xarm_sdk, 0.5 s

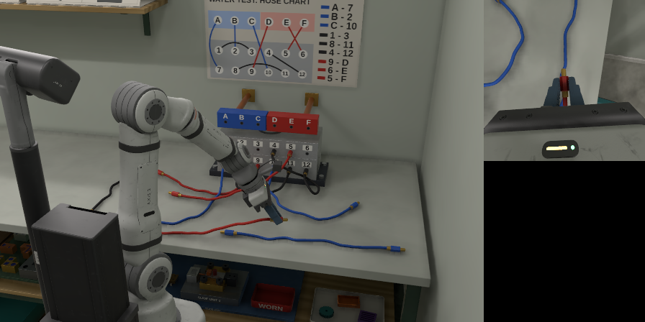R 413 -233 929, 18 -49 -85, -94 -35 1, 15. Base. Camera -847 -581 1739, 85 30 -44, 33 -94 -1
arm.set_servo_cartesian([413.1, -233.2, 928.8, 179.6, -31.6, -69.1])
arm.set_gripper_position(114)
base.move(0.0, 0.0, 0.0)

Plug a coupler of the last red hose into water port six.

arm.set_servo_cartesian([487.0, -277.6, 974.9, 179.7, -31.8, -47.6])
arm.set_gripper_position(4)
base.move(-0.1, 0.0, 0.0)
